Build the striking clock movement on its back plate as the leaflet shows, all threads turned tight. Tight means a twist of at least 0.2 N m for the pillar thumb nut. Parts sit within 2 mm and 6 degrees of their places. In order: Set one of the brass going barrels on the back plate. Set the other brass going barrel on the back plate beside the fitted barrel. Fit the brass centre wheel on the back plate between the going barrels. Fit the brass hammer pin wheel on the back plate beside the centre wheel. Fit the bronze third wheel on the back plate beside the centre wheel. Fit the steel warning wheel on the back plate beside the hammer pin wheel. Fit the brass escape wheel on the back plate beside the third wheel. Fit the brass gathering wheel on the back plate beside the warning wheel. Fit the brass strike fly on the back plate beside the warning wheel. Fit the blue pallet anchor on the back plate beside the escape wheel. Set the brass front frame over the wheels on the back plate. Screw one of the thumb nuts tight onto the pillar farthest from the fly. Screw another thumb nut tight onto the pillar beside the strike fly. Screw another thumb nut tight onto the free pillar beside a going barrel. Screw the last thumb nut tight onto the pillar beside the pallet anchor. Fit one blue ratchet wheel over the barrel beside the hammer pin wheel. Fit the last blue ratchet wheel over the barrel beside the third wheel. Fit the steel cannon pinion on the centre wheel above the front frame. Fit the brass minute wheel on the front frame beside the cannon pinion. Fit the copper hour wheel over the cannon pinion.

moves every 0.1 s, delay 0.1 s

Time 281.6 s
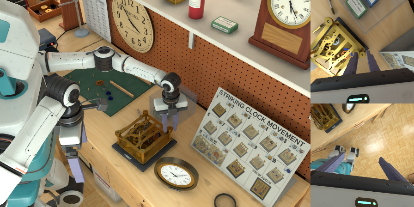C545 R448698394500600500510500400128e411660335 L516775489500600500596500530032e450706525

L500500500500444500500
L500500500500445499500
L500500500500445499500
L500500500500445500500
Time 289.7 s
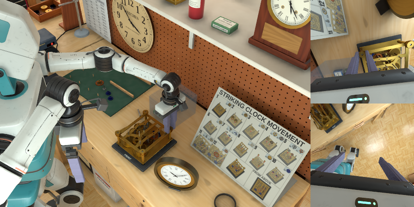C545 R448698394500600500510500400128e411660335 L516775489500600500428500431024e450707526

hold
hold
hold
L500500500500523500500
L500500500500546500500
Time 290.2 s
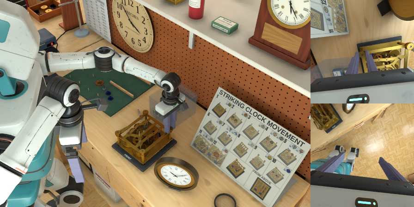C545 R448698394500600500510500400128e411660335 L516775489500600500426500433024e450707526

L500500500500555500500
L500500500500555500500
L500500500500555500500
L500500500500555500500
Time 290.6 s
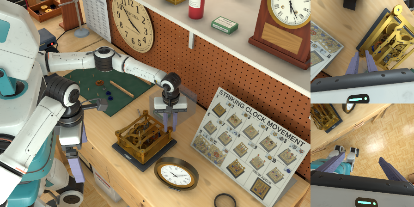C545 R448698394500600500510500400128e411660335 L516775489500600500400500507024e450707525

L500500500500556500500
L499500500500556500500
L499500500500555500500
L499500500500555500500
